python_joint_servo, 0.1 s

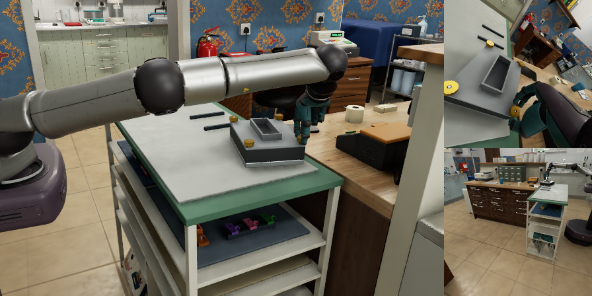R joints 30 73 70 32 -30 80 -70, 733 -62 944, 1 0 -100, 38 92 0, 31, tips 15 24 124, 24 70 125, 6 70 125, -10 40 66, -21 39 59. Torso joints 610. Base. Camera 217 -825 1294, 33 86 -40, 93 -35 2
arm.servo_j([0.527, 1.276, 1.217, 0.551, -0.515, 1.397, -1.225])
arm.gripper.move(0.031)
arm.move_thumb(0.015, 0.024, 0.124)
arm.move_index(0.024, 0.070, 0.125)
arm.move_middle(0.006, 0.070, 0.125)
arm.move_ring(-0.010, 0.040, 0.066)
arm.move_little(-0.021, 0.039, 0.059)
torso.move(0.610)
base.move(0.000, 0.000, 0.000)

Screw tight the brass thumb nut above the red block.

arm.servo_j([0.478, 1.304, 1.219, 0.447, -0.514, 1.494, -1.310])
arm.move_ring(-0.010, 0.040, 0.065)
arm.move_little(-0.021, 0.039, 0.058)
